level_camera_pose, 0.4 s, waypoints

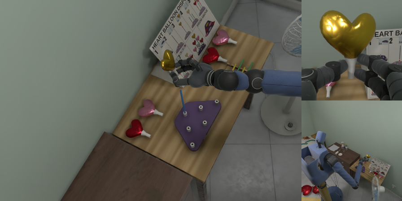R -88 1238 728, -74 46 49, 58 9 81, 12, tips 0 -18 176, 15 18 178, -15 15 177. Base. Camera 1526, -14 89 43, 99 16 0
R478809432426546549558509581012t500500500i500500500m500500500 B500500500

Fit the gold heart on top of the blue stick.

R489802423422519560562510578000t500527486i500475489m500481491
